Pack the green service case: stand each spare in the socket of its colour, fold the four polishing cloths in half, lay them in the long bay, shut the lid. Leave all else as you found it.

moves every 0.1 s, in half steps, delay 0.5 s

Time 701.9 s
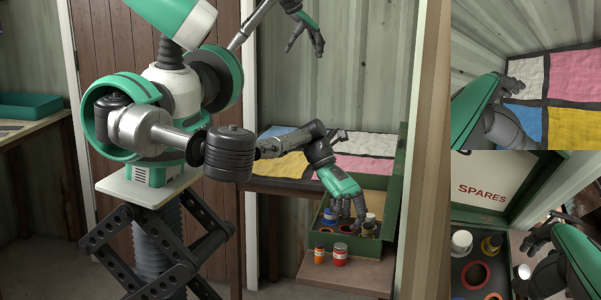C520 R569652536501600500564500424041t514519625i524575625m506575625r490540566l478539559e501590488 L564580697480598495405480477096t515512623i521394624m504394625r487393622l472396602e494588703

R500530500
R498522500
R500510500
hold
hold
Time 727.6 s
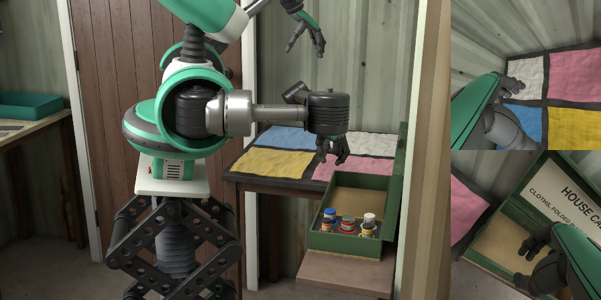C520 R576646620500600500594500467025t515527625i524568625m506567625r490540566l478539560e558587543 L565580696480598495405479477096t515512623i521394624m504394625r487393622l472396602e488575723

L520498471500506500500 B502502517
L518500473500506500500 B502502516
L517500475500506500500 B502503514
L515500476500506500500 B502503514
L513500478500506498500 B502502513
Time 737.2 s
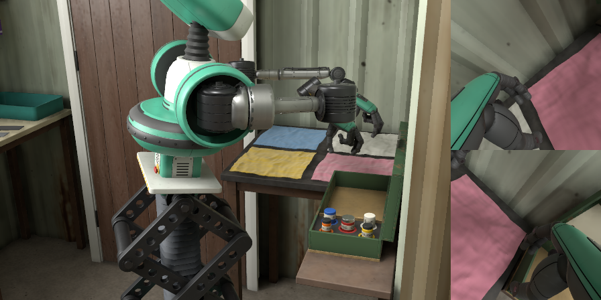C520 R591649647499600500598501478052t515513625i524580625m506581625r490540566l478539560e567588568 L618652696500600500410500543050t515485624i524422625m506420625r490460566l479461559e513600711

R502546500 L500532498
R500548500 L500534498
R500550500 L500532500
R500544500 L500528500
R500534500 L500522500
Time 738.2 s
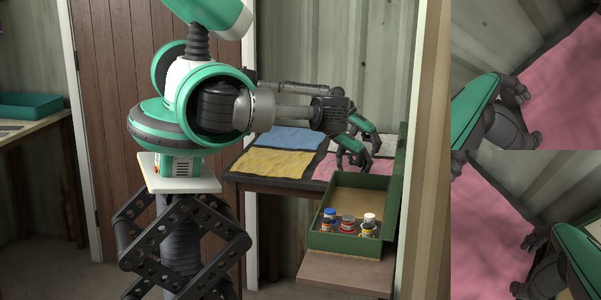C520 R599667649500600500597500476052t515513625i524580625m506581625r490540566l478539560e565597573 L617669695500600500410500543052t515486624i524420625m506419625r490460566l479461560e514606708

hold
hold
L500500500
R500500498 L500502500
R500502498 L500504498
R500504500 L500504498
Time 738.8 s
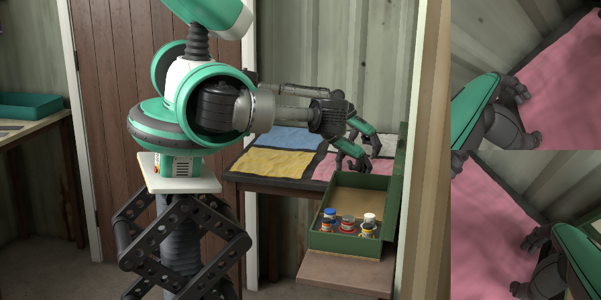C520 R599671649500600500597500476052t515513625i524580625m506581625r490540566l478539560e564599574 L617671695500600500410500543052t515486624i524420625m506419625r490460566l479461560e514607707

R500506500 L500504500
R500506500 L500506500
R500506500 L500506500
R500506500 L500506500
R498506500 L500504500
R498506500 L500504498
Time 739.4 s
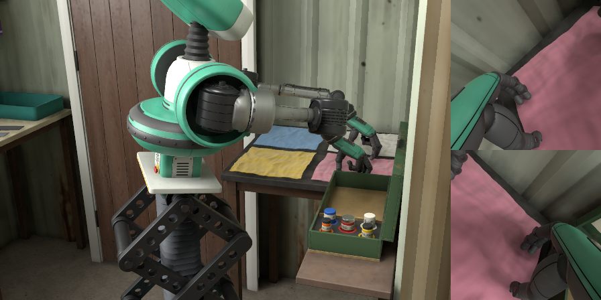C520 R599672649500600500597500476052t515513625i524580625m506581625r490540566l478539560e564599574 L617672695500600500410500543052t515486624i524420625m506419625r490460566l479461560e514608707

R500506500 L500504500
R500506498 L500506500
R500500500 L500498500
hold
R500500500
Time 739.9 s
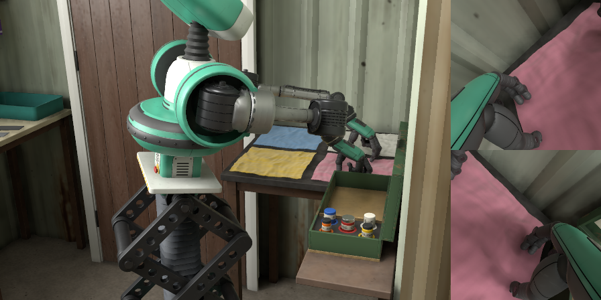C520 R599674649500600500597500476052t515513625i524580625m506581625r490540566l478539560e564600574 L617674695500600500410500543052t515486624i524420625m506419625r490460566l479461560e514608706

hold
Rt501500500
hold
hold
R500502500 L500502500
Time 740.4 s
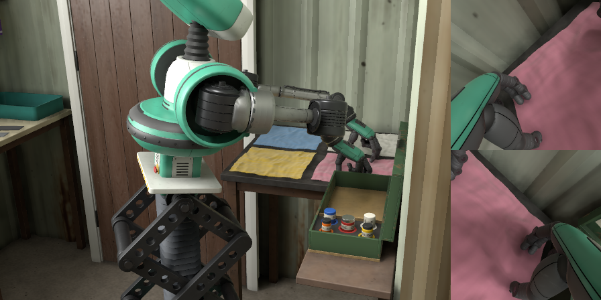C520 R599674650500600500597500476052t515513625i524580625m506580625r490540566l478539560e564600575 L617674695500600500410500543052t515486624i524420625m506419625r490460566l479461560e514609706

R500504500 L500506500
L500506500
R500506500t501501500 L500508500
hold
Rm500500501 L500510500
R500508500
L498508500m501500500
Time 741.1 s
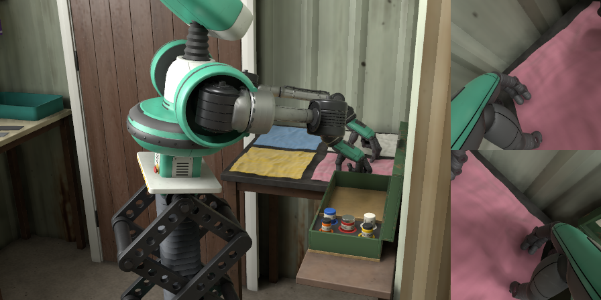C520 R599674649500600500597500476052t515513624i524580625m506580625r490540566l478539560e564600575 L617674695501600500410500543052t515487624i524420625m506420625r490460566l479461560e515609706

hold
R500506500
L500508500t501500501
Lm500499501
Lt501499501
hold
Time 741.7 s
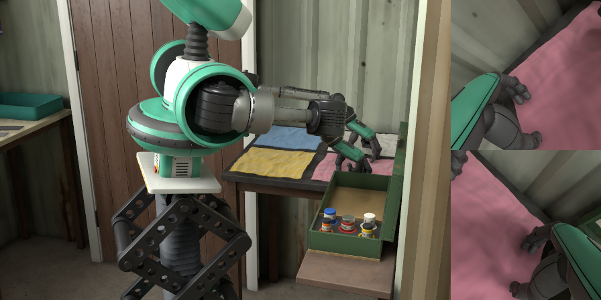C520 R599674649501600500597499476052t515513624i524580625m507581625r490540566l478539560e563600575 L617674695501600500410500543052t514487624i524420625m506420625r490460566l479461560e515609705

Rt501501499m499500500
R500508500 L500510500500500502500
Rm499499500 Lt502499499m499499500
R500506500500500502500t501501500 L500508500
hold
R500508498
Rt501500501 L499508502
Ri500501500m500499501 L499508502500500502500
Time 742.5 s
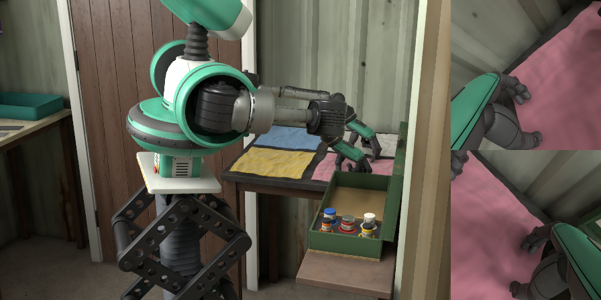C520 R599674650501600500597499476052t515513624i524580625m506581625r490540566l478539560e563600575 L617674695500600501410500543052t515487625i524420625m507420625r490460566l479461560e515609705

Rt500500501 Lm500498501
Li500500501
R500508500
Rt500504500i500496500m500495500 Lt500495500i500505500m500504500
Rt500505500i500495500 Lm500505500
Ri500495500m500495500 Lt499495500i500505499m500505500
Ri500495500m500499500 Lt499496500i500505500m500505500
Rt500501500i500495500 L497510503i500505500m500505500
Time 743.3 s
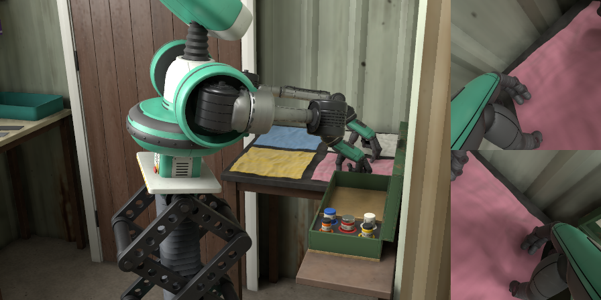C520 R599674649501600500597500477051t516514625i524581625m506580625r490540566l478539560e564600574 L617674695500600501410500543052t516487624i524420626m506420625r490460566l479461560e515609705

R498506500i500495500 Lt500496500i500505500m500501500
Ri500495500m500499500 Li500505500
R500508500i500495500 Lt500496500i500505500
Ri500495500 Lt500496500i500505500m500501500
Ri500495500 Lt500495500i500506500
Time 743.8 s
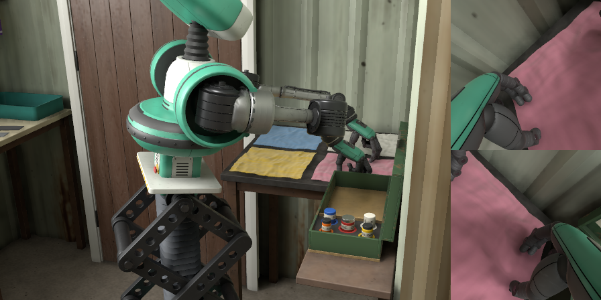C520 R599674649500600500597500476047t515514625i524574625m506580625r490540566l478539560e564600575 L618674695500600501410500543044t515482624i524425625m506422625r490460566l479461560e515609705

Ri500494500 Lt500495500i500502500
R498506500t500504499i500497499m500499500 Lt500495500
Rt501517497i499491497m500492498r500500498l501501498 L496510501t500495500
R496508501t502529493i498485495m499486496r500500497 Lt500495500
Rt502532491i498483495m499484496r500500497l501501497 Lt500494499
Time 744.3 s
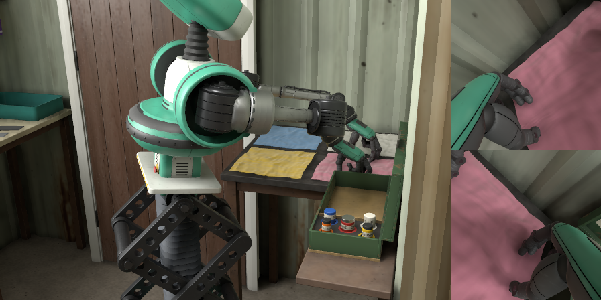C520 R599674649500600500597500476045t515514625i524568626m506579625r490540566l478539560e564600575 L618674695500600501410500543040t515479624i524428626m507422625r490460566l479461560e515609705

Rt502525492i498487496m500488497r500500497 Lt500493499
R502502500t501513495i499490497m500491498r500500497l501500498
R502502500t501511496i498489497m500493499r500500497l500500498 L498508500
R500500500t499487506i501506503m500505505r500500504l500499504 L500500500500500500500t500497500m500499500
Rt499491506i501503503m501504505
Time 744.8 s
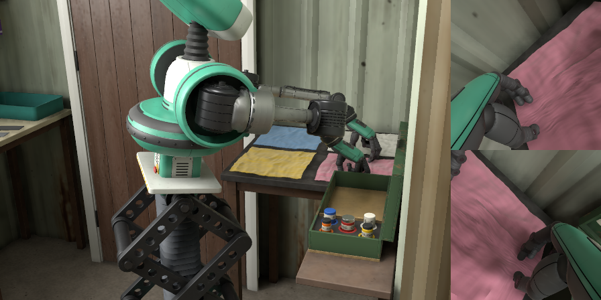C520 R598674649500600500597500476012t517535621i522555622m506568622r490540564l479540558e564600575 L617674695500600500410500543036t515476625i524427626m507422625r490460566l479461560e515609705

R500502500t500495504i502502502m501501503 Lt500498500
Rt500501502i501500502m500498502l500500501 Lt500497500
Rt500502501i501498501m500497501
Rt500504500i500497500m500496500 Lt500497500
Rt500505500i500495499m500495500 Lt500497500
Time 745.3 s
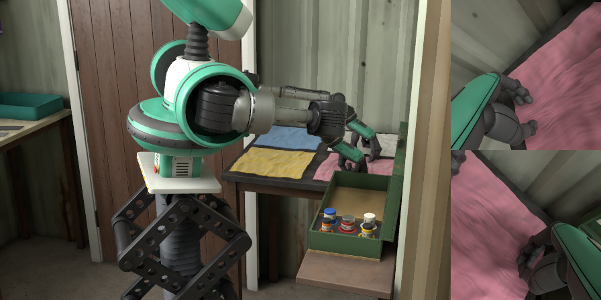C520 R599674649500600500597500476001t515539622i522552623m506560623r490540564l479539558e564600574 L618674695500600500410500543029t515469624i524429626m507422625r490460566l479461560e515609705

Rt500506500m500495500 Lt500497500
R500504500t500507500m500495500 L500496500t500497500
R500500498t500507499m500494499 L502492500t500497500
R500494498m500494499 L502490501t500497500
R502490500m500494499 L500488500t500497500
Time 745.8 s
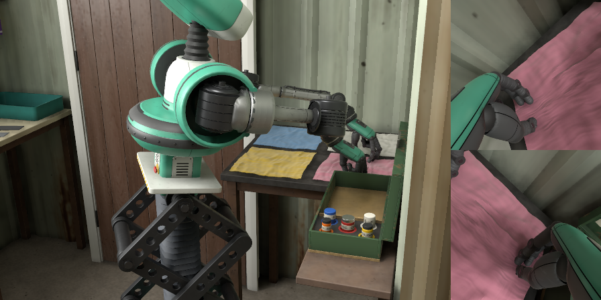C520 R599674649500600500597500476000t515539625i524550625m506557625r490540566l478539560e564600574 L618674695500600500410500543025t515465624i524429626m507421625r490460566l479461560e515609705

R500490500t502518494i497493497m499494497r500500499l500500499 Lt500497500
Rt503531488i495487495m498489493r500500497l501500497 Lt499497500
Rt505539481i494484492m498485490 Lt500492497i499508498m500506499r500500499l500500499
Rt501500499i501502500m501500499r500500497l501501497 L500500500t500499500i500503500m500501500
Rt502497500m502501500r500501499l500501499 Li500505500m500505500
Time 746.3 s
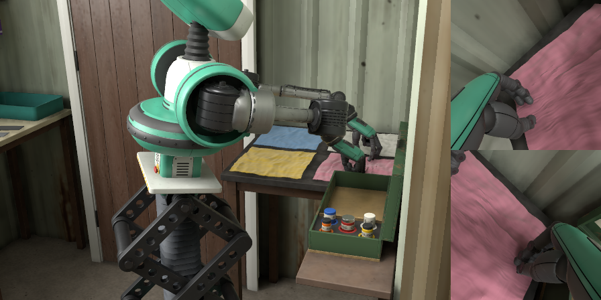C520 R599673649500600500597500476000t514542626i524549625m507551626r490540566l478539560e564599574 L618673695500600500410500543020t516461624i524430626m507421625r490460566l479461560e515608706

R500500500r500501501l500500501 Lt500506502m500510501
Rt500492501i501507502m501507502r500500502 Lt500519500i500497500m500506500l500500501
Rt500470503i503527504m501527504r500500502l500500502 Lt500522500i500490500m500497500
Rt500453500i500548500m500547501r500500502l500500502 Lt500524500i500485500m500488500
Rt500455496i501542497m499544497r500500502 Lt500521500i500483500m500484500
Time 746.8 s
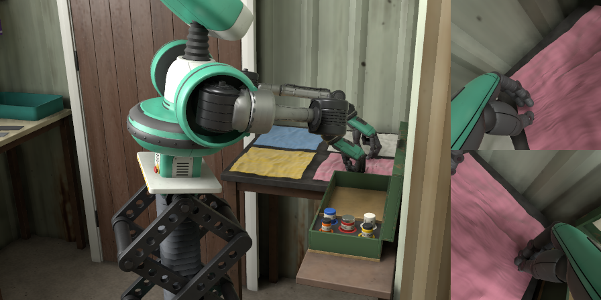C520 R599672649500600500597500476000t514544625i524550625m506551625r490540562l479539556e564599574 L618672695500600500410500543012t515456624i524434625m507424625r490460566l479461559e515608706

Ri497527495 Lt500519500i500483500m500483500
Lt500518500i500483500m500483500
Lt500517500i500483500m500483500
Rm500501500 Lt500515498m500485499
Li500492498
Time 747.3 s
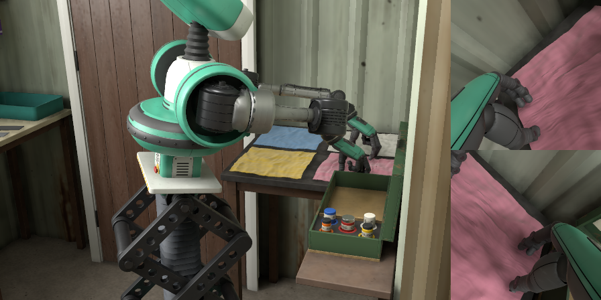C520 R599672649500600500597500476067t515506627i526589629m507589629r490541565l479539559e564599574 L618672695500600500410500543044t515482625i524423626m507423626r490460566l478461560e515608706

Lm500496500
hold
hold
hold
hold
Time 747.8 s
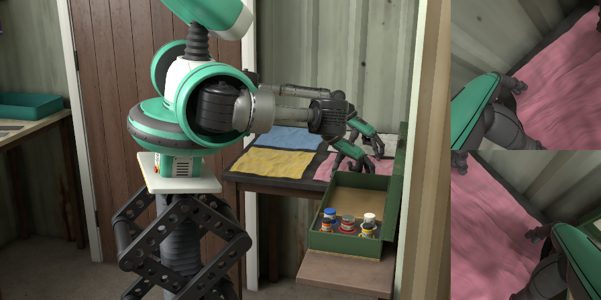C520 R599672649500600500597500476096t515488623i524606624m506606625r490540566l479539559e564599574 L618672695500600500410500543096t515509624i524398626m507396625r490460566l478461560e515608706

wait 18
R500502500 L500500500
R500504500 L500504500
R500506500 L500506498
R498506500 L500506498
R498506500 L500506500
R500506500 L500506500
R500506500 L500504500
hold
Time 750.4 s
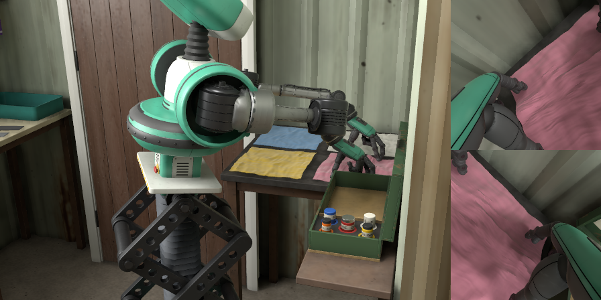C520 R599673649500600500597500476096t515488623i524606624m506606625r490540566l479539559e564599574 L618672695500600500410500543096t515512623i524398625m507394626r490460566l478461560e515608706

hold
hold
hold
L500502500
R500506498m501501500 L500506500
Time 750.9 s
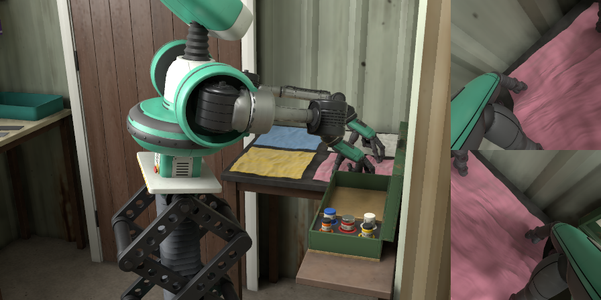C520 R599674650500600500597500476096t515488623i524606624m506606625r490540566l479539559e564600575 L618674695500600500410500543096t515512623i524398625m507394626r490460566l478461560e515609705

L500508500
L500510500
R500508500
Rm500500501 L500510500m499499500
Rt501500500
hold
L499512502
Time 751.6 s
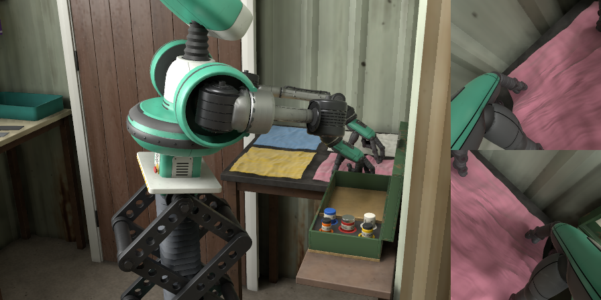C520 R599674649501600500597499476096t515488623i524606624m506606625r490540566l479539559e563600575 L618674695501600500410500543096t515512623i524398625m507394625r490460566l478461560e515609705

R502510500 Lm499498500
hold
hold
R500508500
hold
Lm499498500
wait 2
Rt501501499 Lt501501499
hold
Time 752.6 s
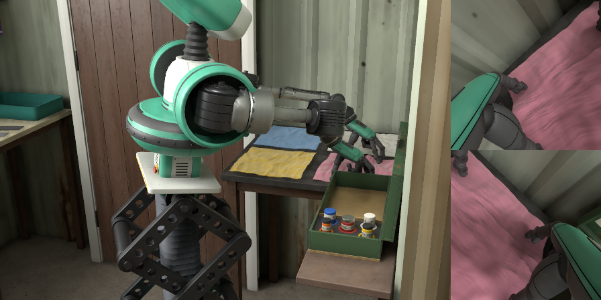C520 R599674649501600500597499476096t515488623i524606624m507607625r490540566l479539559e563600575 L618675695501600500410501543096t515512623i524397625m506394625r490460566l478461560e515609705

Rt501502500
Rt501500501 Lt501499500m499498501
R502508500500500502500t499500501 Li500496499
R502510500t499499501 Lt501497501
Rt498498500 L500512500t500496501i500498499
R500510500500500500500m500501500 Lt500496501
Rt498497499
hold
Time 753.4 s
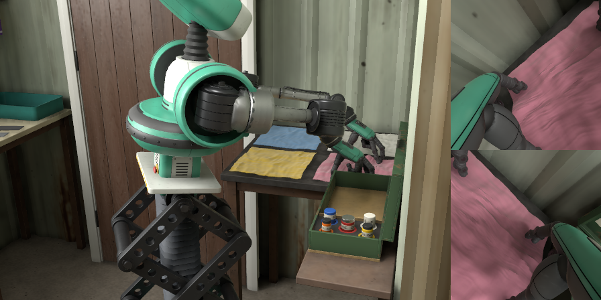C520 R599674649501600500597498476096t516489623i524606624m506607625r490540566l479539559e563600575 L618675695502600500410501543096t515513622i524397625m507394625r490460566l478461560e515609705

Lm498497500
hold
Rt498497498
Rm500502500
Rt498496498
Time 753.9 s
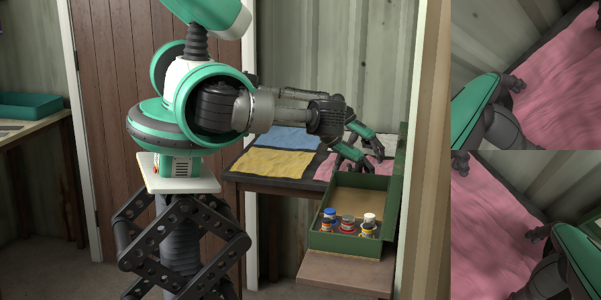C520 R599674649502600500597498476096t516489623i524606624m506606626r490540566l479539559e563600575 L618675695502600500410502543096t516510623i524394624m507394626r490460566l478461560e515609705

Rt499505502i500497501m500498500 Lt500490503i500507501m499501499
Rt500512502i500492501m500492500 Lt500485502i500513501m500508500
Rt500516502i500489501m500488500 Lt500483501i500515501m500512500
Rt500508502i500488500m500488500 Lt500497501i500512501m500514501
Rt500497500i500489500m500487501 Li500506500m500513500
Ri500496500m500487501 L499512502i500505500m500513500
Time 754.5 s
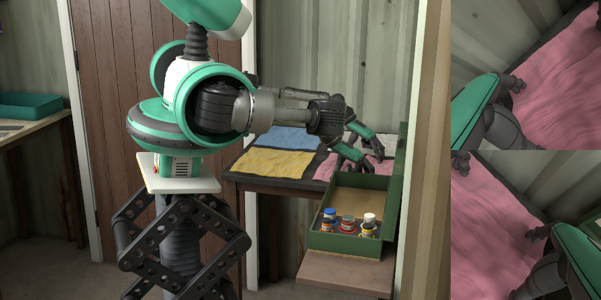C520 R599674649502600500597498476096t515487622i524606624m506606625r490540566l479539559e563600575 L618675695502600500410502543096t515510623i524394624m506394626r490460566l478461560e515609705

Ri500496500m500488500 Li500499500m500507501
Rt500509502i500498500m499497500 Lt500486501i500505500r500500499l501500499
Rt500524503i499492500m499492500r500500497l500500498 Lt501472501i499511500m500511500r500500497l501500497
Rt501537501i499486499m499486499l501500497 L497512503t501462498i499516499m500517499
R500510500t502538500i499485499m500484499r500500497 Lt502464497i499513499m499518498r500500497l501500497
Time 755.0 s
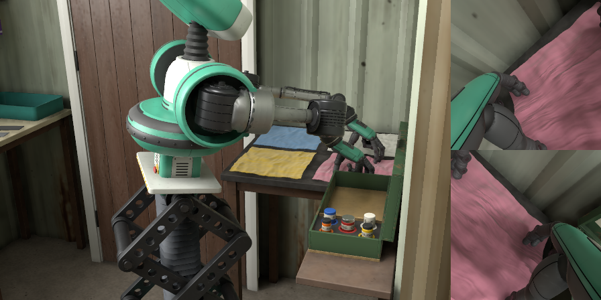C520 R599674649502600500597498476086t515492624i524590626m507598625r490540566l479539559e563600575 L618675694501600500410501543082t515504625i524411626m506403625r490460566l478461560e516609705

Rt503536496i500488498m500486498r500500497l501501498 L504512499t502467494i499511498m499513498r500500497l501499497
R511512495t503531494i500491498m500491498r500500497l501501498 Lt502476493i500513498m500512498
Rt503522495i500495499m500495499r500500497l500500498 Lt500491497i500512499m500510499r500500497l500500498
R502502501500500500500t501487499i501518502m500511502r500500505l500499504 L502502501t499501500m500506500l500500498
Rt500480500 Lt499501501i500507499m500504500r500499497l500500498
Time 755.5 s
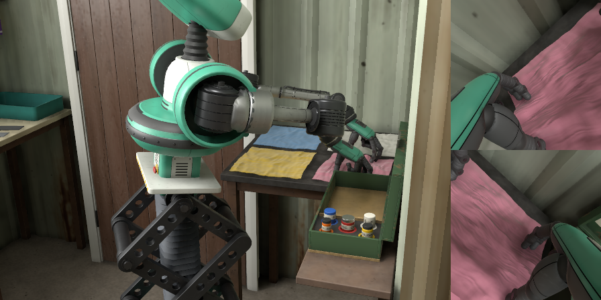C520 R598674650501600500597499477068t514500626i523580625m506588625r490540564l479539557e563600575 L617674695500600501410500543061t515494626i523423625m507415625r490460563l479461557e515609705

Rt500477500r500501504 Lt500498500i500506499m500504500l500499498
Rt500494500i500507500r500500501 Lt500497500i500505500m500504500
Rt500502501i500505500m500503501 Lt500496500i500505500m500504500r499499499l500499499
Ri500501500 Lt500499501i500503500m500502501l500499499
Rt500503500i500499500 L498504500t500502501i500502500r500499499
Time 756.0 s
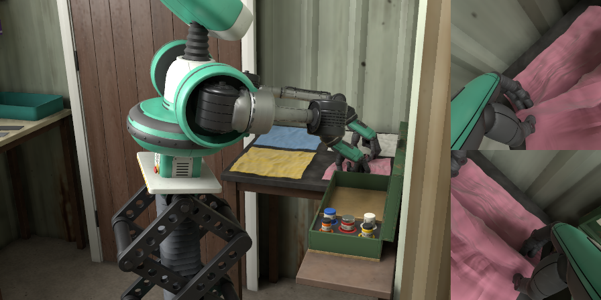C520 R598674650500600500597500477030t515525623i523567624m506573623r490540560l479540555e564600575 L618675694501600500410500543013t516463620i523437624m506433623r490460559l479461554e516609705

Lt499503501r500498499
Lt499504502i500501501m500500501r500499501l500500501
R500498500m500503500 Lt499504502r500500502l501501502
R500490500 Lr500501504l501501503
R500486500 Lt500501500i500501500m500501500r500501504l501501503
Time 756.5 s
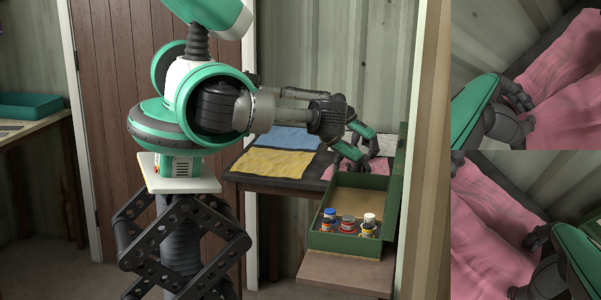C520 R598674650500600500597500477064t515507625i523587626m506585625r490540566l479539559e563600575 L618674695500600500410500543007t516463622i523443624m506438624r490458557l478459551e515609705

R500484500m500499500 Lr500501504l500501503
R502486500 Ll500501503
Lr500501502
Rm500499500 Lt500501500r500501502
Lm500500501l500500501
Lt500501501
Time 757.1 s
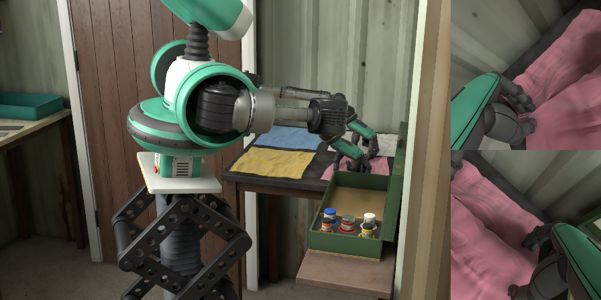C520 R598672650500600500597500477063t515508624i523586626m506587625r490540566l479539559e564599575 L618674695500600500410500543010t515467624i523445625m506439625r490458561l479460555e515609705

Lr500500501
Ll501500501
R499500502
hold
R498500500 Li500501500
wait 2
R502500500t500496500i500503500m500503500
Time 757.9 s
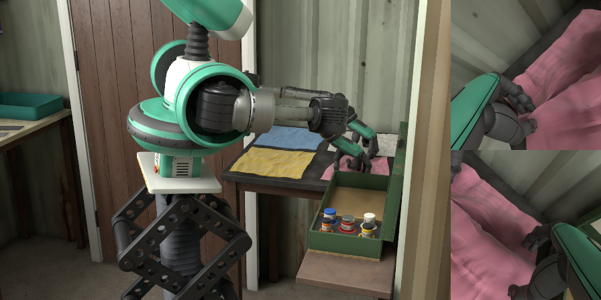C520 R598670650500600500597500477062t515508624i523586626m506586625r490540566l479539559e564598574 L618674695500600500410500543010t515467624i523445625m506439625r490460564l478461558e515609705

R504500499t500491500i500509500m500509500
R508500498500502500500t500486500i500511500m500514500
R510500498t500484499i500516499m500516500
R512500497500502500500t500488499m500512500
R512500497
R512500497500502500500
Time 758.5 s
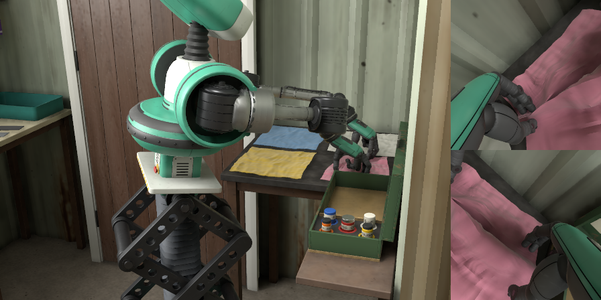C520 R598670650500600500597500477064t515508624i523586626m506586625r490540566l479539559e564598574 L618674695500600500410500543010t515467624i523445625m506439625r490460565l479461559e515609705

R514500497
R514500497500504500500
R511500495
R508502498
R508506498
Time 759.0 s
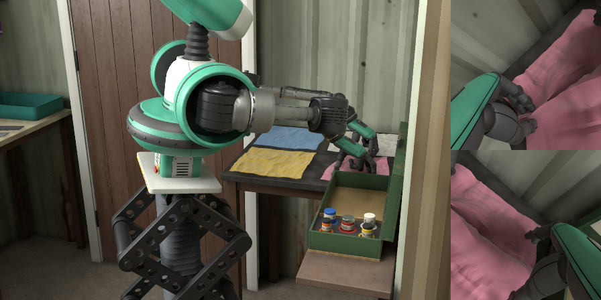C520 R600671650500600500597500475096t515488623i523604625m506606626r490540566l479539559e564598574 L618674695500600500410500543010t515467624i523445625m506439625r490460565l479461559e515609705

R504510499
R502512500
R500510500
R500508500
R498506500
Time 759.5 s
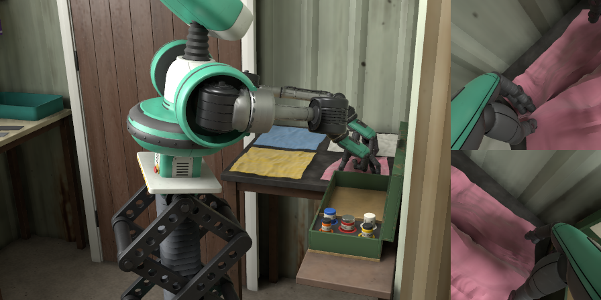C520 R603671649500600500596500473096t515487623i523604625m506607626r490540566l479539559e564598574 L618674695500600500410500543010t515467624i523445625m506439625r490460565l479461559e515609705

R498506500
hold
hold
Lm500501500
R500502502
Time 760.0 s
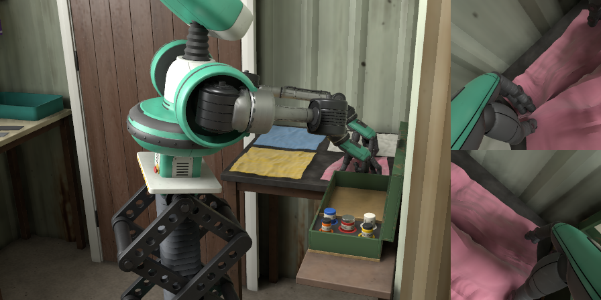C520 R604673648500600500596500473096t515487623i523604625m506607626r490540566l479539559e564599575 L618674695500600500410500543010t515467624i523445625m506439625r490460565l479461559e515609705

R500504502
Rm500499499
R500506500 L498506500500500502500i500501500
R500504500499500502500m501499500
R500504500
Lt500499500
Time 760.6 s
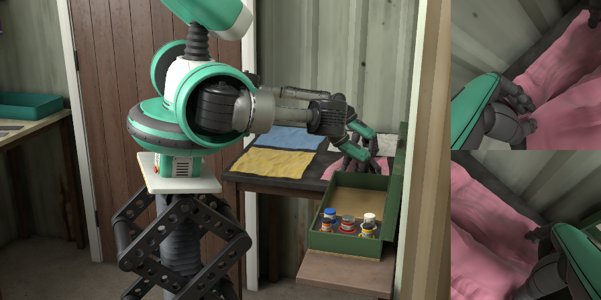C520 R604674649501600500596500473096t515487623i523604625m506607626r490540566l479539559e563600575 L618674695500600500410500543010t515467624i523445625m506439625r490460565l479461559e515609705

R500506500
Rm501498501
Li500502500
hold
hold
